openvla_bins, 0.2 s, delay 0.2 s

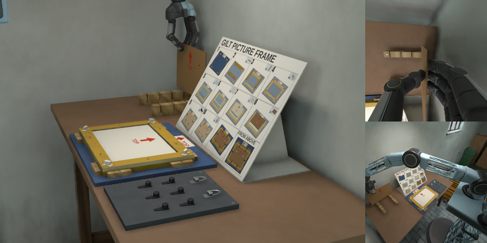R 4 -303 1947, 10 93 36, 92 -22 31, 0, tips 0 -12 176, 30 8 178, 0 9 178, -30 10 178. Base. Camera 538, 0 -95 -31

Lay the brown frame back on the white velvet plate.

101 133 104 126 126 132 1 128 128 128 128 128 128 128 128 128 128 128 128 128 128 128
